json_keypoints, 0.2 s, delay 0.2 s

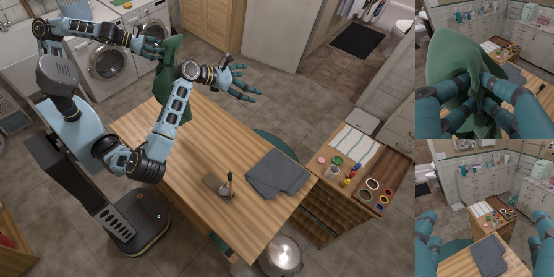R 523 -468 761, 79 -49 -38, -53 -85 1, 112, tips 19 -66 131, 19 66 131, -19 66 131, -19 -66 131. L 491 -28 668, 64 -64 -43, -70 -71 0, 1, tips 19 -2 129, 19 -19 129, -19 -14 132, -19 3 131. Base. Camera -21 -810 1334, 41 40 -82, 70 -71 1
{"right": {"points": [428.7, -409.0, 805.9, 557.7, -412.1, 760.3, 488.0, -523.8, 761.0], "thumb": [18.6, -65.9, 131.1], "index": [18.6, 65.8, 131.2], "middle": [-18.6, 65.8, 131.2], "ring": [-18.6, -65.7, 131.2]}, "left": {"points": [413.5, 48.0, 719.1, 483.5, -35.6, 668.0, 498.0, -20.9, 667.9], "thumb": [19.4, -2.1, 129.0], "index": [18.6, -18.9, 129.0], "middle": [-18.6, -14.1, 131.7], "ring": [-18.6, 2.6, 130.8]}, "base": [0.0, 0.0, 0.000]}

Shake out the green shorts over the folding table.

{"right": {"points": [430.7, -409.2, 805.2, 559.6, -412.3, 759.4, 490.0, -524.0, 760.2], "thumb": [18.6, -65.8, 131.2], "index": [18.6, 65.7, 131.2], "middle": [-18.6, 65.7, 131.2]}, "left": {"points": [415.2, 47.9, 718.7, 485.5, -35.6, 667.8, 499.5, -21.4, 667.7], "thumb": [18.9, -22.0, 114.8], "index": [18.6, 12.2, 113.2], "middle": [-18.6, 24.9, 105.9], "ring": [-18.6, -30.2, 104.4]}, "base": [-0.2, 0.1, 0.000]}
